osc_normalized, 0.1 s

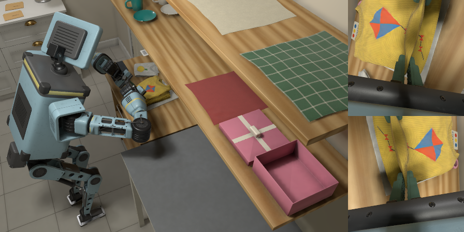R 532 -77 75, 54 32 -78, 82 0 57, 7. L 535 42 73, 54 -30 -79, -83 -1 -56, 7. Base. Camera -92 -1491 1449, 36 61 -71, 85 -53 -2

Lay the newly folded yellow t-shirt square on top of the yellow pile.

[-0.017, 0.000, -0.001, -0.001, 0.007, -0.003, 0.90, -0.016, 0.000, 0.000, 0.004, 0.014, -0.001, 0.91, 0.000, 0.000, 0.000]
